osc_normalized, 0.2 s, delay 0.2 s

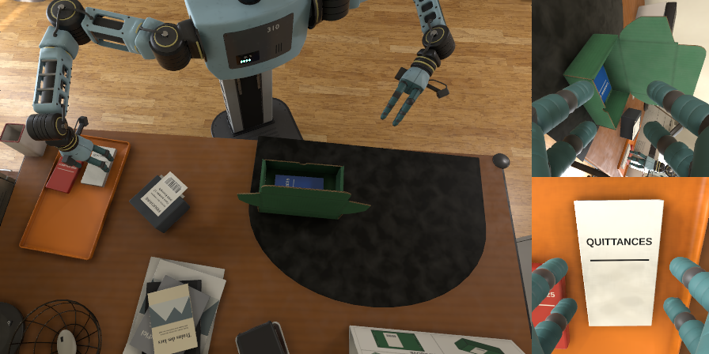R 193 -580 48, 0 0 -100, 51 86 0, 77, tips 19 -48 131, 19 45 132, -19 45 132, -19 -45 132. L 435 260 191, 53 -76 -38, 22 -31 93, 39, tips 19 28 131, 19 -28 131, -19 -28 131, -19 28 131. Base. Camera 752 -207 980, -33 10 -94, 35 94 -2

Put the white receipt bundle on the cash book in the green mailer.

[-0.001, 0.001, -0.075, 0.000, 0.000, 0.000, -0.43, 0.000, -0.011, 0.000, 0.000, 0.018, 0.000, 0.000, 0.023, 0.000, 0.000, -0.018, 0.000, 0.000, 0.000, 0.000, 0.000, 0.000, 0.000, 0.30, 0.000, 0.000, 0.000, 0.000, 0.000, 0.000, 0.000, 0.000, 0.000, 0.000, 0.000, 0.000, 0.000, 0.000, 0.000]
